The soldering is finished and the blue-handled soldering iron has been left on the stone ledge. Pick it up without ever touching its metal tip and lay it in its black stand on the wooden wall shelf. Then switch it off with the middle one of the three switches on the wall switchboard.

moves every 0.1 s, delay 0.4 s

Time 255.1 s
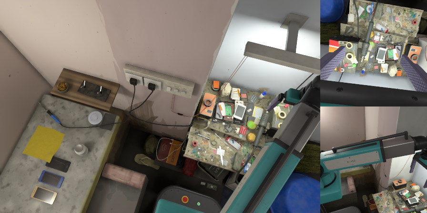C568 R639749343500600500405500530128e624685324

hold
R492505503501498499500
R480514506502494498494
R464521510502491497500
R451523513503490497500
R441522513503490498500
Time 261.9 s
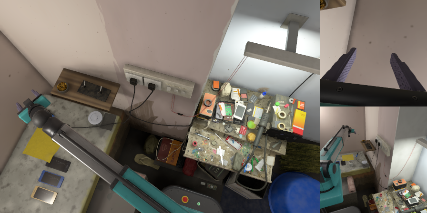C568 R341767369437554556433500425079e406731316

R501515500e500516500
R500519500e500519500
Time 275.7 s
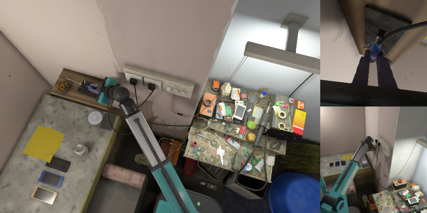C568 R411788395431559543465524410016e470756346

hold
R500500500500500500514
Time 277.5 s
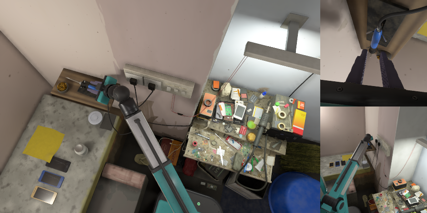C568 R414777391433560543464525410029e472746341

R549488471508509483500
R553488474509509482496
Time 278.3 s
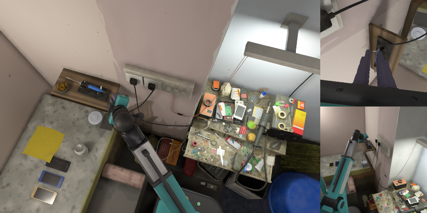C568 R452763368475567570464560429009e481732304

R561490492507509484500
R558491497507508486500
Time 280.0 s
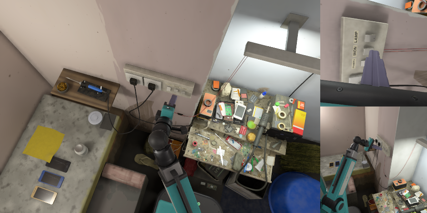C568 R519753366527547584486588455000e508738291

R502501506
R501501506
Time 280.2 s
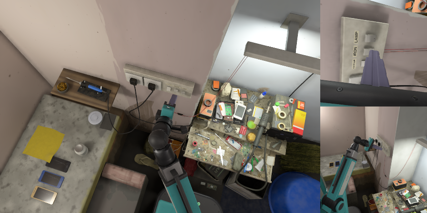C568 R519753367527547584486588455000e508738292

R501500506
R501500505
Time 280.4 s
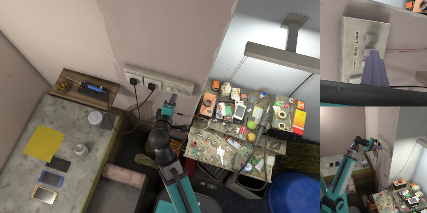C568 R519753368527547584486588455000e509738293

R502500505
R502500506
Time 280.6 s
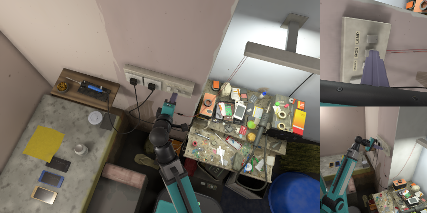C568 R520754369527547584486588455000e509738294

R502500506
R502500506
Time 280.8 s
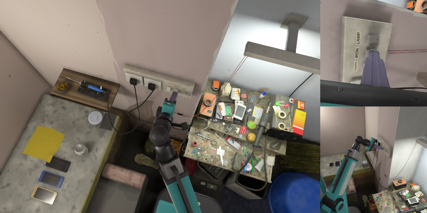C568 R520754370527547584486588455000e509738295

R502501507
R500500500
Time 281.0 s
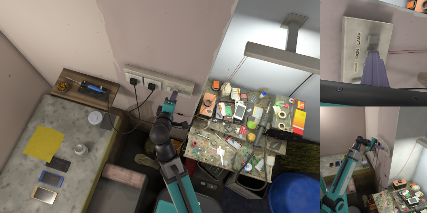C568 R520754372527547584486588455000e509738296

hold
hold
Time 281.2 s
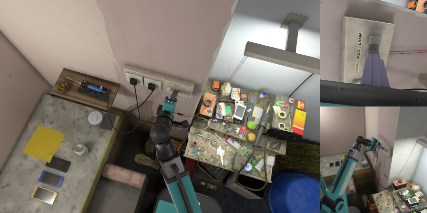C568 R520754373527547584486588455000e510737297

hold
hold
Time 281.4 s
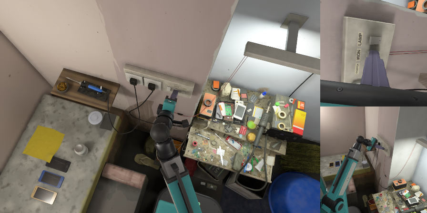C568 R520754373527547584486588455000e509737297

hold
R498500494
R496500485500500500515
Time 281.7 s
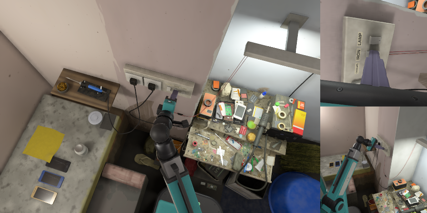C568 R520754372527547584486588455000e509737297

R492497473
R489495465500500500540
R489494465
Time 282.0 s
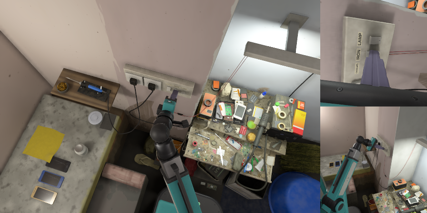C568 R520754372527547584486588455000e509737296

R492496472
R496497485
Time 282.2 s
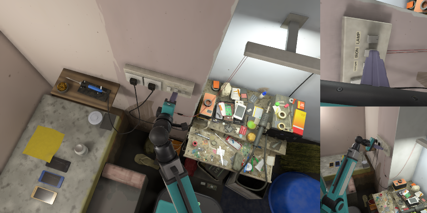C568 R519753366527547584486588455000e508738292

R498499495
hold
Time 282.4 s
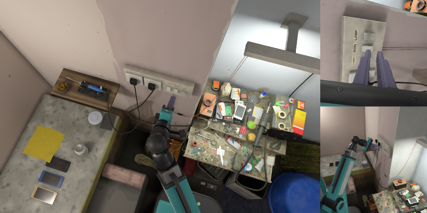C568 R516752359527547584486588455036e506737285

hold
hold
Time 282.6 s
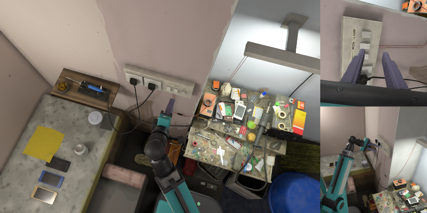C568 R515751355527547584486588455040e505737281

hold
hold
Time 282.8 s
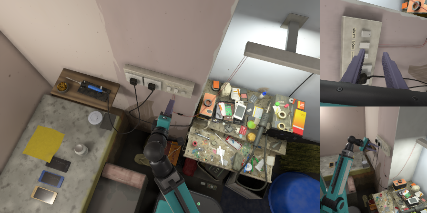C568 R515751355527547584486588455040e505737281

hold
hold
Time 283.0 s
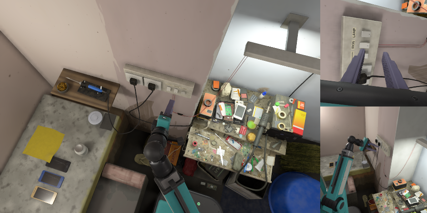C568 R515751355527547584486588455040e505736281

hold
hold
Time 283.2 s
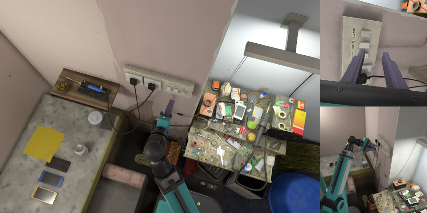C568 R515751355527547584486588455040e505736281

hold
hold
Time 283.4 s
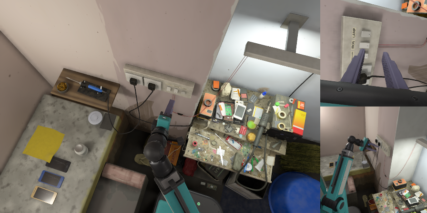C568 R515751355527547584486588455040e505736281

done
